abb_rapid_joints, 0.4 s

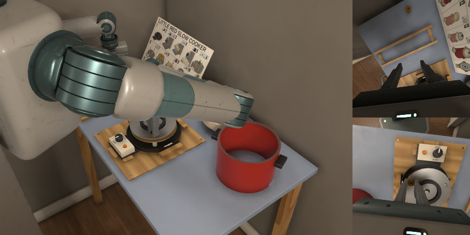R joints 56 19 -90 104 -123 88 107, 470 -19 97, -1 -1 -100, 36 93 -1, 24. L joints 45 40 -56 99 58 -96 101, 583 270 149, 0 0 -100, 81 -58 0, 64. Torso joints 885. Base. Camera -252 -666 961, 62 46 -64, 58 -81 -2
T_ROB_R: MoveAbsJ [56.4,19.3,-89.6,104.3,-123.2,88.2,107.1], vmax, fine, tool0;
T_ROB_R: g_MoveTo 23.5;
T_ROB_L: MoveAbsJ [45.5,40.4,-56.1,99.3,57.7,-95.9,101.4], vmax, fine, tool0;
T_ROB_L: g_MoveTo 63.6;
Set_torso [884.7];
Set_base [0.0,0.0,0.0];

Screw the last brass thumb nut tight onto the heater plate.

T_ROB_R: MoveAbsJ [59.3,19.3,-93.3,104.3,-121.5,85.1,89.5], vmax, fine, tool0;
T_ROB_R: g_MoveTo 38.5;
T_ROB_L: MoveAbsJ [45.5,40.4,-56.1,99.2,57.7,-95.9,101.4], vmax, fine, tool0;
